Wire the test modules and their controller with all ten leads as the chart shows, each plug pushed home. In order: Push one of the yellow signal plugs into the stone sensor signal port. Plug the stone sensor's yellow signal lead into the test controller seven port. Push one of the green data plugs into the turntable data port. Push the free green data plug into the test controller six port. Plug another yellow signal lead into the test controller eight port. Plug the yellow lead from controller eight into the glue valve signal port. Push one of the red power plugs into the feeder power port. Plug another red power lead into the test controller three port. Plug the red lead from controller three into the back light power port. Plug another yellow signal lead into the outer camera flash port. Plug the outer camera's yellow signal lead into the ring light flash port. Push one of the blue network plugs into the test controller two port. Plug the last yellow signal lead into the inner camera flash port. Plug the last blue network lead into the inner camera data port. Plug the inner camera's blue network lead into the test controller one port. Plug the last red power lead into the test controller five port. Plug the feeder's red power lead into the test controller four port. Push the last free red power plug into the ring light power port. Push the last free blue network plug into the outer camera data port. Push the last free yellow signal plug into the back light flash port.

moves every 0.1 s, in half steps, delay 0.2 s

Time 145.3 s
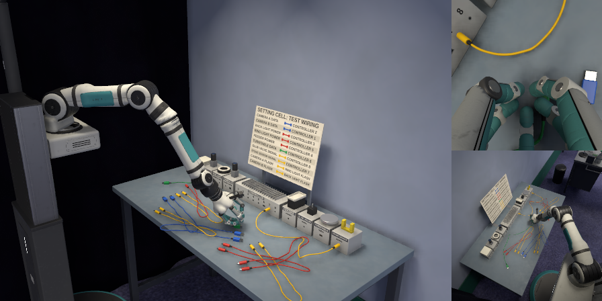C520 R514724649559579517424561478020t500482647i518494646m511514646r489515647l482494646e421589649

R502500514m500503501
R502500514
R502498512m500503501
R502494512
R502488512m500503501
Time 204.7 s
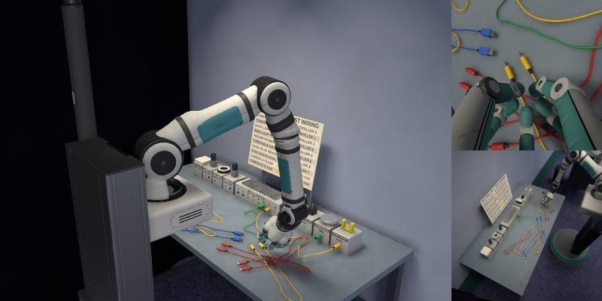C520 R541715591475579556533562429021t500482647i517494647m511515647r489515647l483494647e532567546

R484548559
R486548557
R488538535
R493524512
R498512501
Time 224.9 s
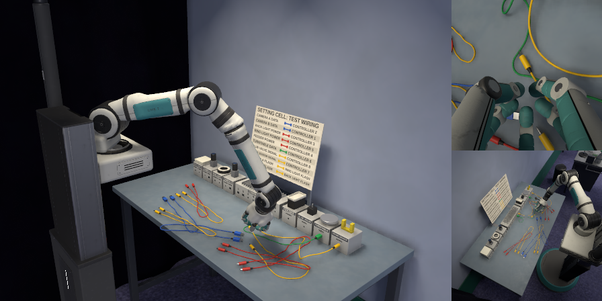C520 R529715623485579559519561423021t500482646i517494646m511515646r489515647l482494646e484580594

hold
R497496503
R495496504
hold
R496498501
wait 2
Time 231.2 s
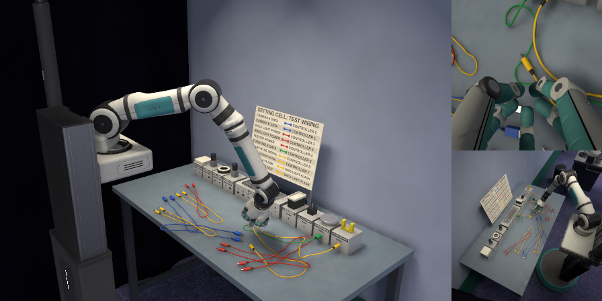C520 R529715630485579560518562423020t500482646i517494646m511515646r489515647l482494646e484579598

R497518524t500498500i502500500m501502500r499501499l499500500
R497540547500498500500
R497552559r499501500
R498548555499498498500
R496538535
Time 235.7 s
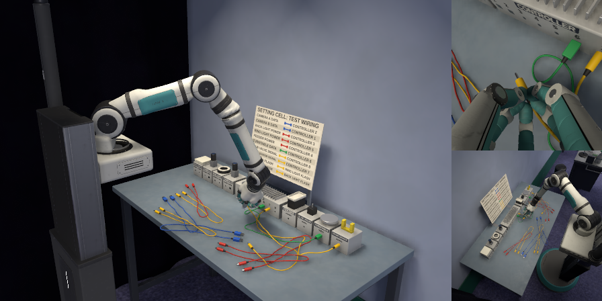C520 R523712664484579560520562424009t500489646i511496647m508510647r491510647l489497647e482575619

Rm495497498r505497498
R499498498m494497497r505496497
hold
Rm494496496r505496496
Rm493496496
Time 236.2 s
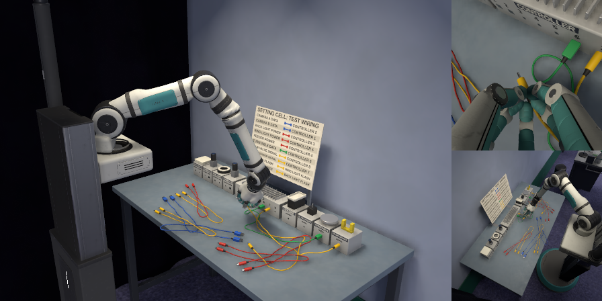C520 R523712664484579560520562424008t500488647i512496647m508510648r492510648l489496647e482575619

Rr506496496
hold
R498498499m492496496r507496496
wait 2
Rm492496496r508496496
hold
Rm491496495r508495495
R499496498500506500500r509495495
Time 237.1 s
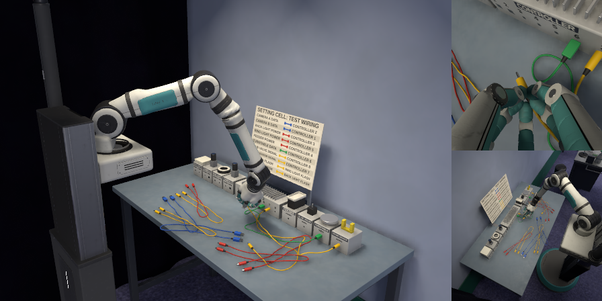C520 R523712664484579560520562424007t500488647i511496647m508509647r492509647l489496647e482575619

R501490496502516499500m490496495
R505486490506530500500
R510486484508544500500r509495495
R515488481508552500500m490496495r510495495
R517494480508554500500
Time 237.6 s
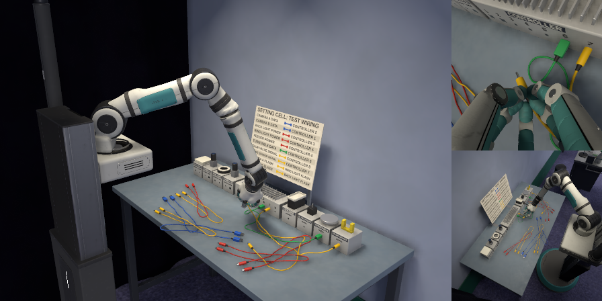C520 R525711662494577564507564423007t500488647i511496647m507509647r492509647l489496647e482573617

R521498479510556499500m489496495
R521504481510556497500r510495494
R522510483509554495500r511495494
R523514487507554496500
R529524491507556494500m489496494
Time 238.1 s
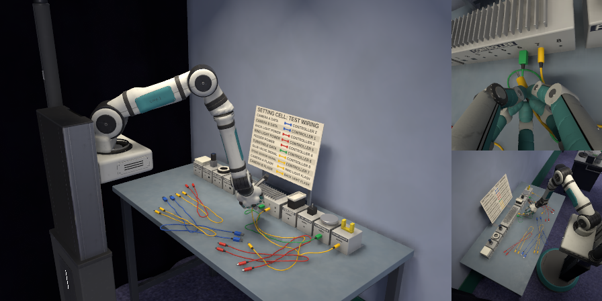C520 R531710657528571564471570435006t500488647i511496647m507508647r493508647l489496647e481569614

R532538497506556492500
R530546502507546494500m488496494
R523544506505532494500r512495493
R515530508501518496500
R506512505499508498500
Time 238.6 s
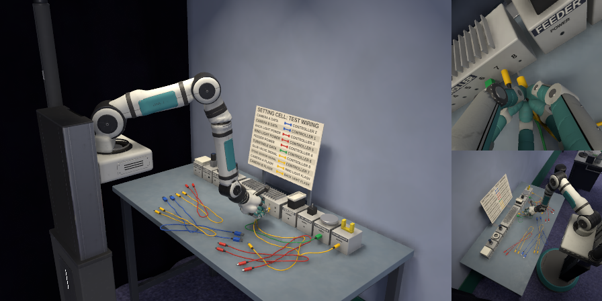C520 R540719656557566549450575458006t500488647i512496647m506508647r493508647l489496647e483577620

R501500502
hold
Rr513495493
hold
R505498503501496498500m488497494
R513498509505492494500
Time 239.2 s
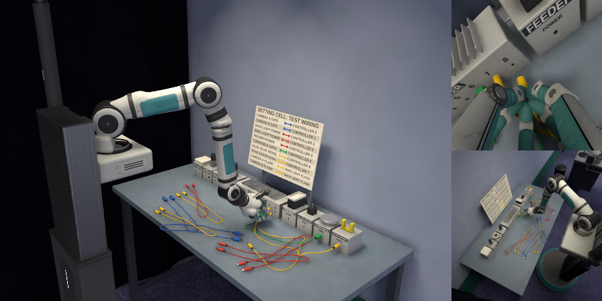C520 R542722656560565546448576460006t500488647i512496647m506508647r493508647l489496647e483581623

R516498510505492494500
R511498507r513495493
R508498506
R506498507r514495493
R506498505
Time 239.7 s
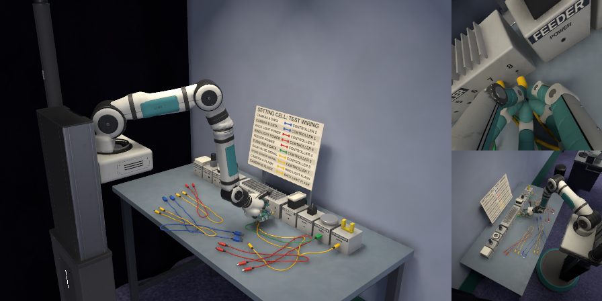C520 R545722658560562550452578460006t500488647i512496647m506508646r493508647l489496647e484584623

R503496503
hold
Rm488497495
Rm487497495
R502498501507500494500
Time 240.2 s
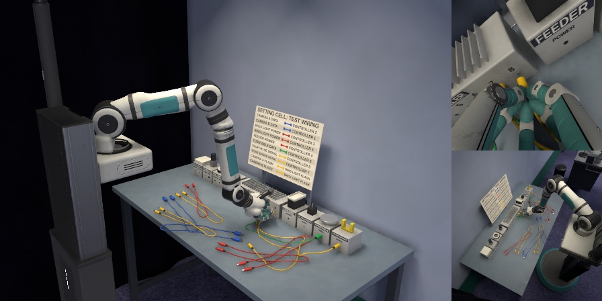C520 R546722659560563550452578460006t500488647i512496647m507508647r494509647l489496647e484584623

R502500501514498483500
R502502501518500478500m487496494r514494492
R501502502520500475500
R503500503515500481500r515493492
R508496506
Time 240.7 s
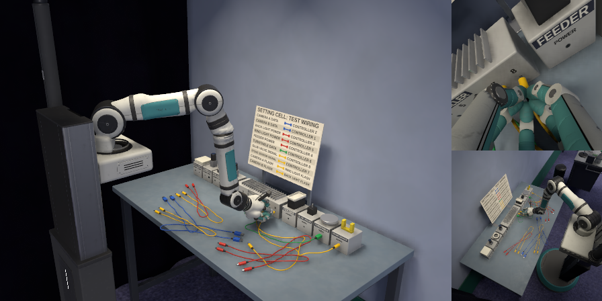C520 R546722660565553555459585466006t500488647i512496647m506509647r493509647l489496647e485589622

R511494507
R514494511
R516494512
R519494513r515492491
R521494515
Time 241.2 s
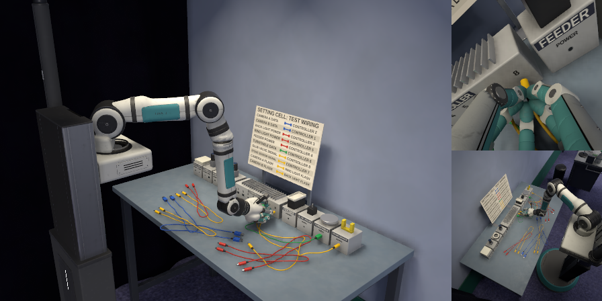C520 R546722660568545558466590471006t500488647i512496647m506509647r493509647l489496647e486594621

R519494515
R519492515
R521492515m487496494r516492491
R516494512
R511496507m486496493
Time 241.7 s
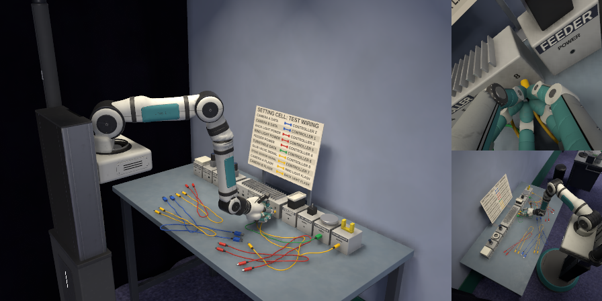C520 R547722661568545557465589471007t500488647i512496647m507509647r493509647l489496647e486594622

R505498503r516491490
R502498501
R501498502
R502498501m486496493
hold
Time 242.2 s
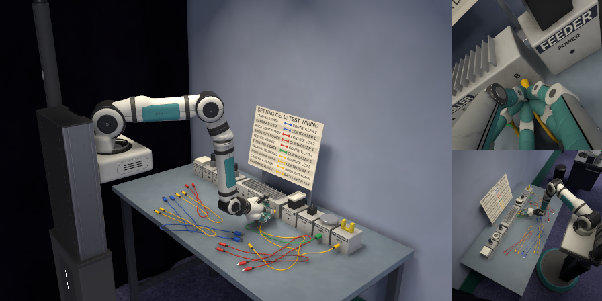C520 R547722661569545558466590471006t500488647i512496647m507508647r494509647l489496647e486594621

hold
R502496501t500499499i500500499m487498493r514493490l499500499
Rt500496499i504499499m489502494r512497491l496499499
Rt500492500i507498500m492506495r509501492l493498500
R500496500t500491500i509498500m495509496r506505493l491497500
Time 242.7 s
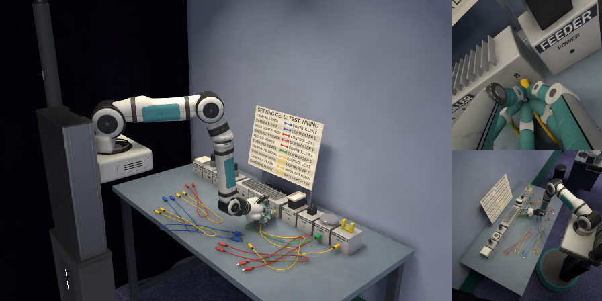C520 R547722661569544558466590472007t500487647i512495647m507508646r494509646l488496647e486594621

R498498499m496510497r505505494
Rm497509498r504504495l496499500
Rm498508500r504503497
Rm499508501r503502499
Rm500507503r502502500
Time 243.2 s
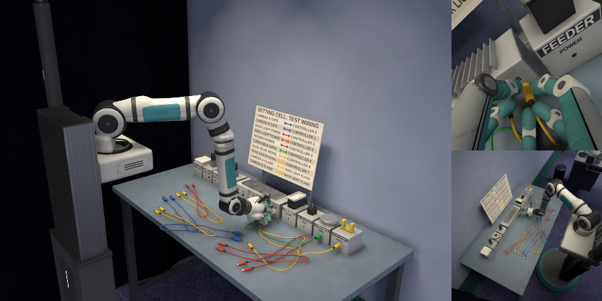C520 R548722661569543558467590472022t500478647i521493647m507516642r492516642l479493646e486595621

Rm501506503r501501501
R495502497m501505503r500501501
Rm502503503r500502502
Rm502501502r499502503
Rm503497501r498503503
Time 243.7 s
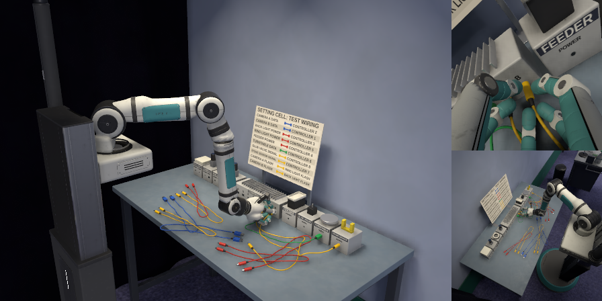C520 R548722661569543558467590472027t500478647i521493647m509522645r492517643l479493646e486595621

R500498500m503495500r497502503
hold
R500496500r497501501
R500490500
R498484499r498500500
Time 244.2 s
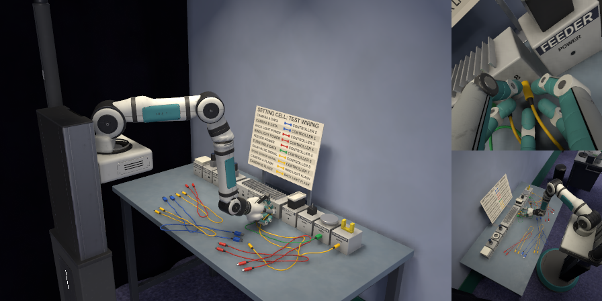C520 R548722661569544558467590472029t500478647i521493647m513519647r489519647l479493646e486595621

R493474496
R486466489t500502500i498501500m498498500r500497500l502501500
R475452480t500501499i498500499m499499499r501498499l501500499
R468446470500496500500t500504498i494502497m496495497r504494497l506502498
R473446458497482503500t500501500i498500500m499498500r501498500l501500500
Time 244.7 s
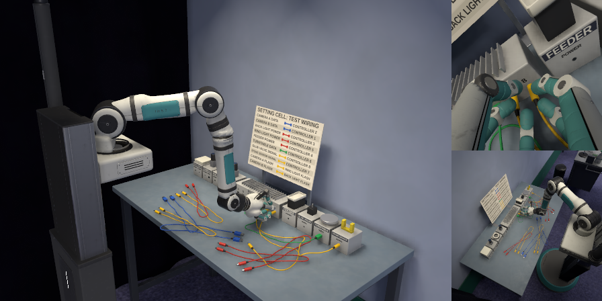C520 R546716660569544558467590472028t500479647i521493647m513518647r487518647l480493646e485590621

R481454443492468509500t500499500i499500500m500499500r500499500
R486466425490462509500t500503499i496501498m497496498r503496498l504501498
R487478414488458510500t500507497i490504495m494492495r507491495l510503495
R487488408488456508500t500509496i489504494m493491494r507490494l511504494
R488494405486456508500t500497502i505499503m503504503r498504503l495499503
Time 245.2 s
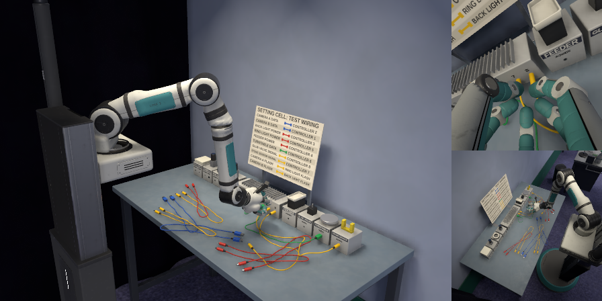C520 R539705645552550569470586460018t500482645i516495645m510513645r490513645l484494645e483575606

R488498403486456508500t500495503i506498504m504505504r497505504l494498504
R489502401483454507500t500498501i502500501m501501501r500501501l498500501
R489506399483454505500t500499501i503499501m502502501r498502501l498499501
R489508401482454503500i502499501m501502501
R487514402482452501500l498499502
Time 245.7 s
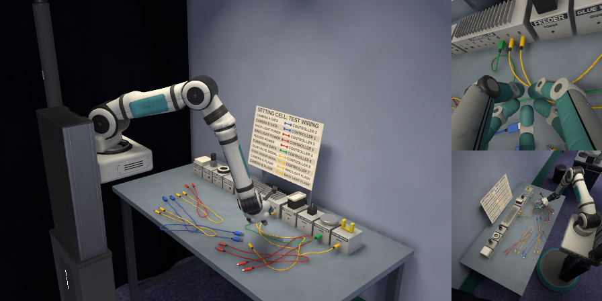C520 R535704621519562576485578439016t500482645i515495645m510513645r491512645l485495645e480573586

R486518404482450501500
R486524410481450499500
R486528419480450498500
R488530445482458497500
R490528474489470497500
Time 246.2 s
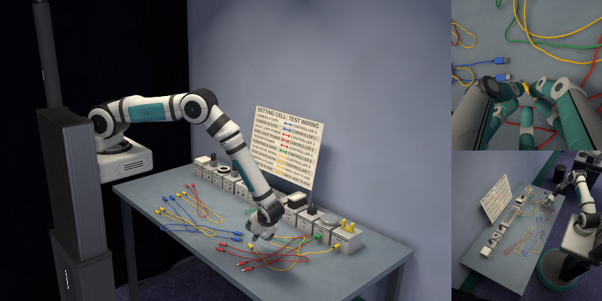C520 R531710595488574566515567428020t500481646i517494646m511515646r489514646l483494647e480582576

R494518493493482498500
hold
hold
R498498499
R496500501t500499500i502500500m501501500r499502500l499500499
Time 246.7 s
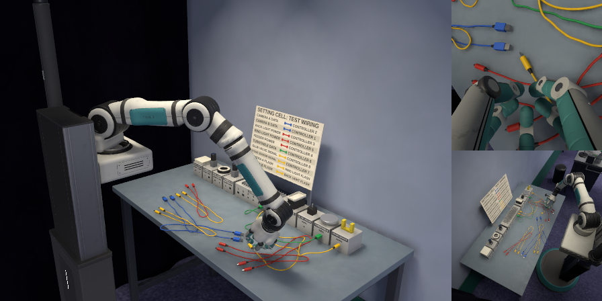C520 R530715590477579557530562427021t500481646i517494646m511515646r489514646l483494647e481588577

R494516521l498500499
R489536545t500499500l498500500
R484546559500502500500t500499500
R484548559
R487540541
R493528519
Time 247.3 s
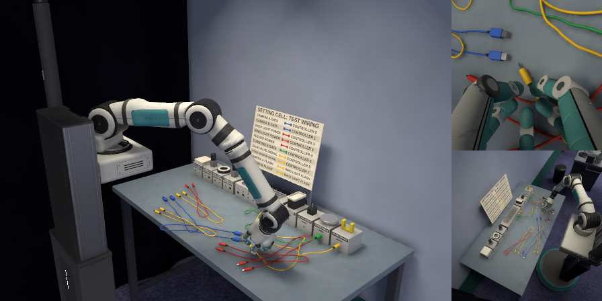C520 R528723599477579557529562427024t500480646i519494646m512516646r488516646l481494646e483591580

R497514503
R498508501r500501501
R496506501m501503501
Rt500501500m501503502r500504502l501500500
Rt500504500i496501500m498501502r502501502l504501500
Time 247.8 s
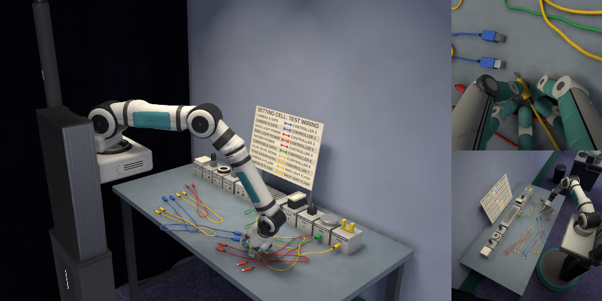C520 R527728602477579557529561427020t500480646i519494646m511513645r488513645l481494646e484596583

Rt500508500i493502500m496498502r504498502l507502500
Rt500505500m498500501r503500501l505502500
R497504503t500505500m497499501r503499501l505502500
Rt500502500i497501500m500502501r501502501
Rt500503498i495502497m497498498r504498498l506502497
Rt500506497i492503496m494495497r507495496l509503495
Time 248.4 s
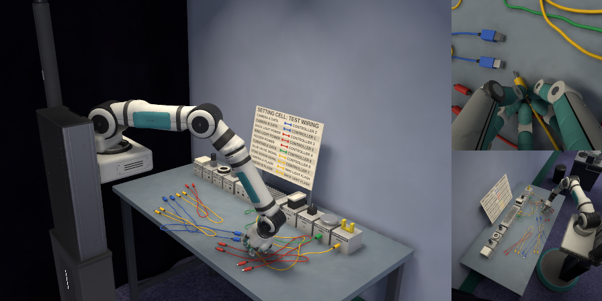C520 R527728602477579557529561427010t500487647i513496647m509510646r491509646l486495647e484596583

Ri492503496
hold
Rt500499501i501500501m500503501r500503501l500501500
Ri500500499m499501500r501502500l501501499
Rt500504498i494502496m496497497r505497497l507503496
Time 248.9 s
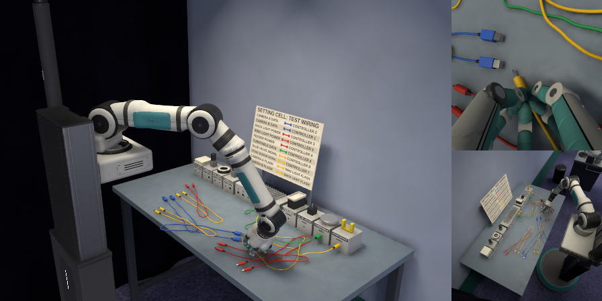C520 R527729603477579557529561427005t500490646i511496646m508508646r492508645l489496646e484596583

R496502501i492503496m495495497r506496497
Rt500505497i492503496l508503496
hold
hold
R496498501
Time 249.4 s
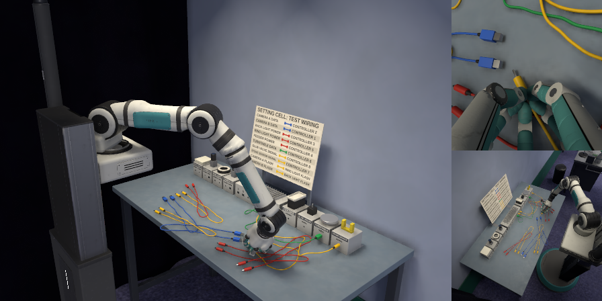C520 R527729603477579557529562427006t500490646i511496646m508508645r492507645l489496646e484596583

R496494501
R495490506
R493486511t500500501i499501501m500502501r501503501l501501500
R489482518t500501499i497501498m497498498r503499498l504502497
R486478529t500505498i493503496m494494496r506495496l508503496
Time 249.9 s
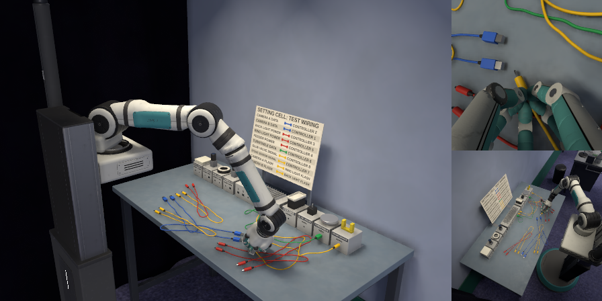C520 R527728603477579557529562427006t500490646i511496646m508508646r492508646l489496646e484595583

R481476541t500501499i498501499m498499499r502500499l501501499
R478472551t500504498i494502497m496496497r505496497l506502497
R475468556t500505498i492503496m495494496r506495496l508503496
R477464555r506494496
R480456546t500504498i492502496
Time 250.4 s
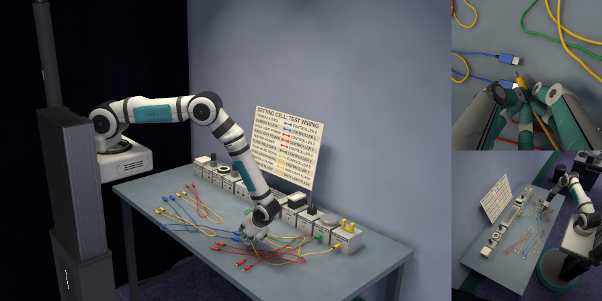C520 R522722614477579557529562427007t500490646i511497646m508510646r492509646l489497646e484587588

R483452532
R489464518t500499500i500499500m498499500r502499500l501500500
Rr503499500
R498496501i499500500m497498500r503499500
Rt500501500r504498499
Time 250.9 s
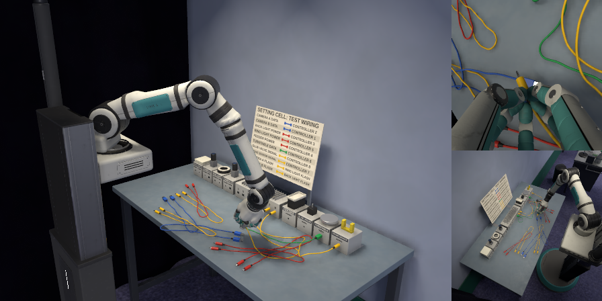C520 R519712623477579557529561427008t500489647i511497647m508510647r491510647l489496647e482575594

Rm496497499
R498498501m495497498r505497498
Rm495496497
Rm495496497r506497498
Rr506497497
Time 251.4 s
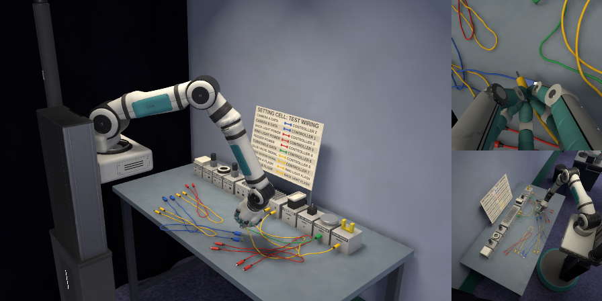C520 R519712623477579557529562427008t500489647i512496648m508510648r492510648l489496647e482575594

R504494499500510500500m494496496r506497497
R510490497502518499500
R506490498502514499500r506497496
Rm493496495r507497496
hold
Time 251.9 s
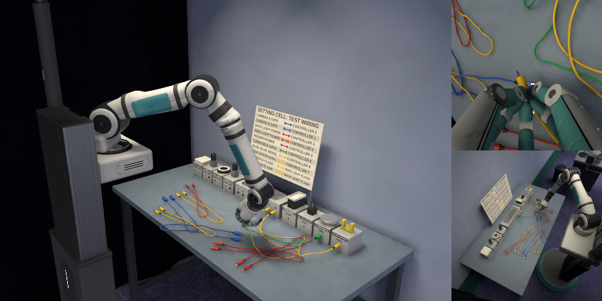C520 R521711622482578560523562425007t500489647i512496648m508509648r492509648l489496647e482574593

R498498501m492496495
R508496498502510499500r507497496
R522494496504524501500
R530492495504532501500m491495495r508497496
R532492497504532501500
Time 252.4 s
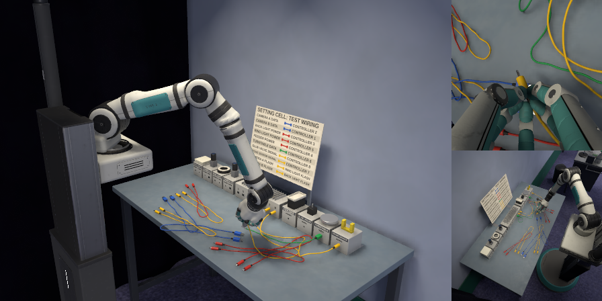C520 R522711622485578561518563425007t500489647i512496648m508509647r493509647l489496647e481574593

R544492495506540500500
R561494494508552500500m490495495
R572500495508558498500
R576504496507560496500r509496496
R579510499509562495500m490495495
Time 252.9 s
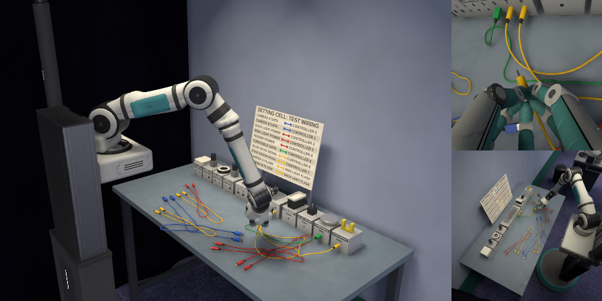C520 R536709621510574567489567427007t500489647i511496648m507509647r493509647l489496647e481574590

R580516503509562495500
R582528509507560494500m489495495
R584540515506558492500r510496495
R566544518505546494500
R543540516501532496500m489495494
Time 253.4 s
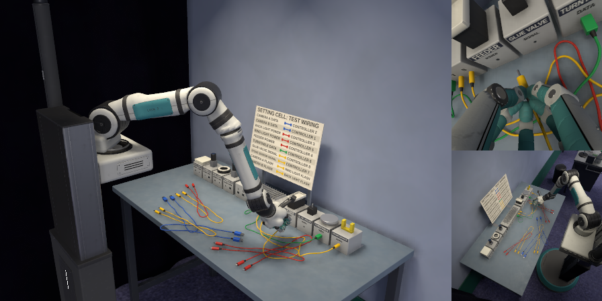C520 R560715621547568556456573448006t500489647i512496648m507508647r493508647l489496648e483580592

R520524511501516496500
R504508505499506498500
hold
Rr511496495
hold
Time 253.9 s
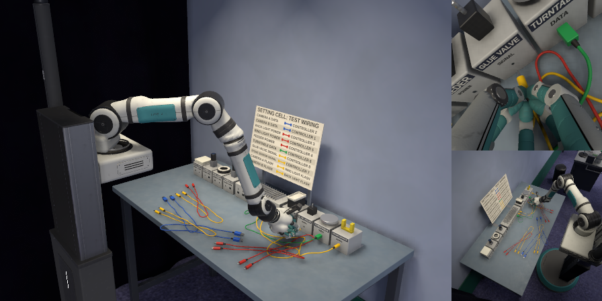C520 R568722624558567547448575459006t500489647i512496648m507508647r493508647l489496648e486589598

Rm489495493
R499498502m488495493r511497494
hold
Rr511497494
R498496501
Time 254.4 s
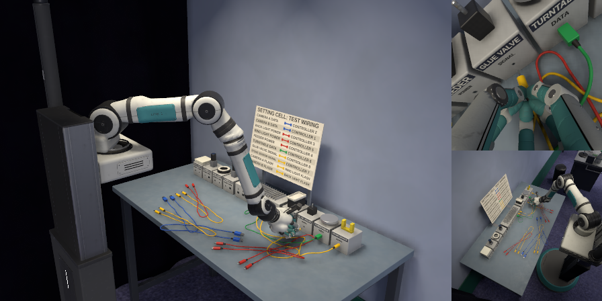C520 R568722624558567546448575459005t500488647i512496648m506508647r493508647l489496648e486589599

hold
Rr512497495
R498498501
R505498503501498498500
R512500507503494497500
R513500509503494497500
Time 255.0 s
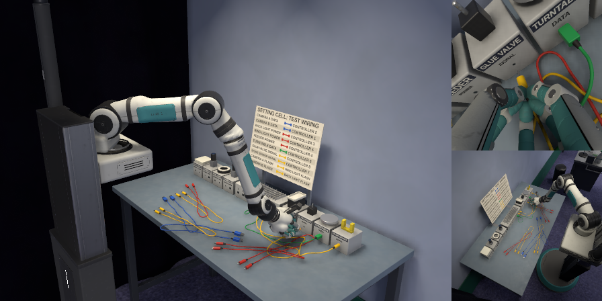C520 R568722624558567546448575459005t500488647i512496648m506508647r493508647l489496648e486589599

R509498508
R507496508
R506498507r512497494
R504498505
hold
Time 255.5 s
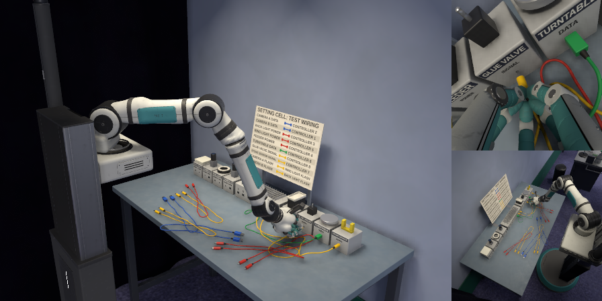C520 R572722626558565549451576458005t500488647i512496648m506508647r493508647l489496648e486592599

Rr513497494
hold
hold
R501498504509500489500m488495493
R501500504520500477500
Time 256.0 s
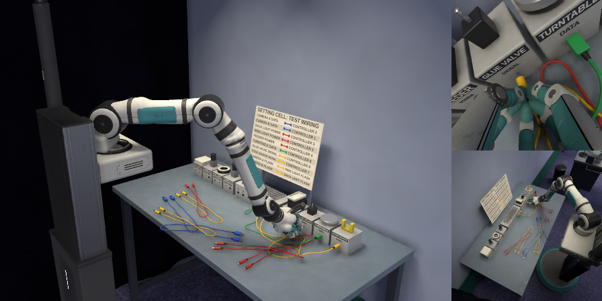C520 R572722626558565549450576458006t500489647i512496648m506509647r494508647l489496648e486592599

R501500502524500470500
R502500501522500470500
R503498503513500481500
R509496508506500492500
R512492511m487494493
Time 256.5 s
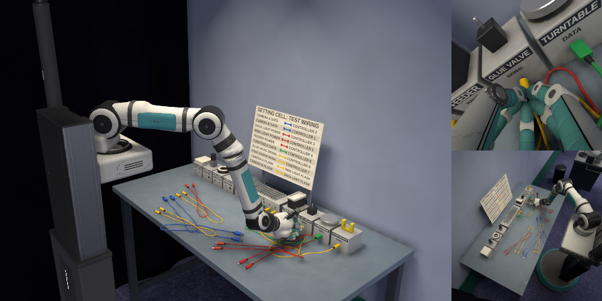C520 R572723627568544558466590471006t500489647i512496648m506509647r494509646l488496648e487601596

R513494515
R517492516
R517494516l502501499
R517492516r513496495
R520492517
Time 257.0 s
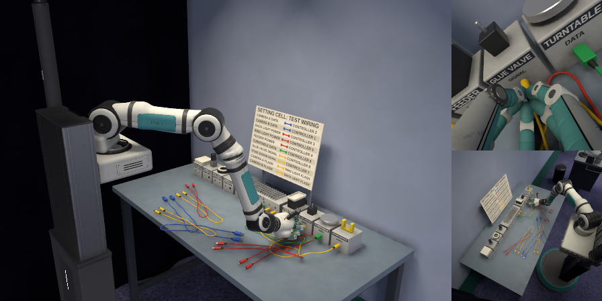C520 R574722628569543558467590472006t500489647i512496648m506509646r494509646l488496648e487603596

R520492519r513495495
R520492517
R514494512
R508498506m486493493
R506498505
